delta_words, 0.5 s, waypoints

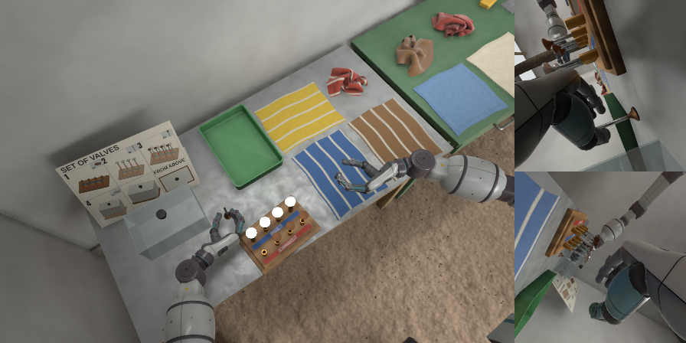R 234 1094 502, -90 1 45, -45 0 -90, 41, tips 21 27 153, 30 88 155, 6 89 154. L -190 1191 372, -10 26 96, -99 0 -11, 30, tips 21 -33 153, 30 -83 154, 6 -83 154. Base. Camera 1268, -6 91 42, 100 6 0

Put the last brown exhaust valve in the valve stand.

R right 0 open 1t500500500 L left 1 down 10 away 6 tipaway 0 close 1t500500500i500500500m500501500
